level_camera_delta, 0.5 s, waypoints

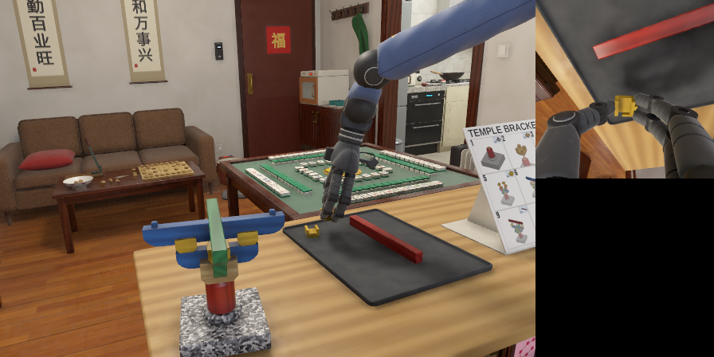R 140 360 958, -29 96 -3, 4 -2 -100, 27, tips 0 -26 176, 15 24 178, -15 24 178. Base. Camera 430, -1 27 96, 100 4 0

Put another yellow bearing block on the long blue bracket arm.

R392393368528504531485t500511497i500491498m500491498 B500500500
